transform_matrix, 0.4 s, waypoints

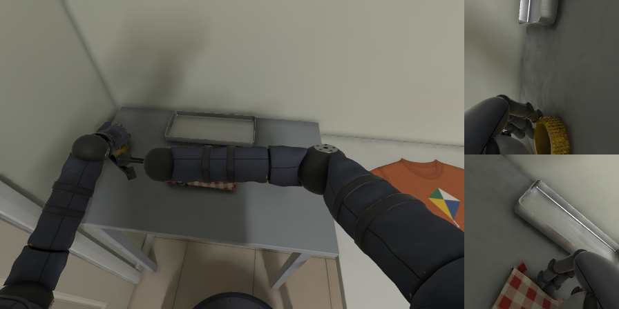R 503 123 15, 1 0 -100, 98 -18 1, 41, tips 15 17 125, 24 74 126, 6 73 126, -10 40 66, -21 39 59. L 607 361 20, 28 58 -77, -90 44 0, 51, tips 19 -23 127, 25 -92 127, 2 -85 130, -13 -91 121, -28 -92 108. Base. Camera 124 -3 583, 62 -2 -79, -4 -100 0
right matrix: 0.178 0.984 0.005 0.503 0.984 -0.178 -0.001 0.123 0.000 0.005 -1.000 0.015; gripper: 0.041; thumb: 0.015 0.017 0.125; index: 0.024 0.074 0.126; middle: 0.006 0.073 0.126; ring: -0.010 0.040 0.066; little: -0.021 0.039 0.059
left matrix: -0.338 -0.898 0.280 0.607 -0.690 0.439 0.576 0.361 -0.641 0.001 -0.768 0.020; gripper: 0.051; thumb: 0.019 -0.023 0.127; index: 0.025 -0.092 0.127; middle: 0.002 -0.085 0.130; ring: -0.013 -0.091 0.121; little: -0.028 -0.092 0.108
base: 0.000 0.000 0.000

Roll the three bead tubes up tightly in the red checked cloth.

right matrix: 0.176 0.984 0.002 0.497 0.984 -0.176 -0.004 0.123 -0.004 0.003 -1.000 0.011; gripper: 0.000; thumb: 0.017 0.044 0.118; index: 0.022 0.054 0.121; middle: 0.006 0.056 0.121; ring: -0.009 0.040 0.061; little: -0.021 0.040 0.055
left matrix: -0.341 -0.898 0.280 0.607 -0.691 0.441 0.572 0.361 -0.637 0.001 -0.771 0.020; gripper: 0.036; thumb: 0.021 -0.045 0.123; index: 0.024 -0.080 0.129; middle: 0.003 -0.078 0.129; little: -0.028 -0.094 0.108
base: 0.000 0.000 0.001
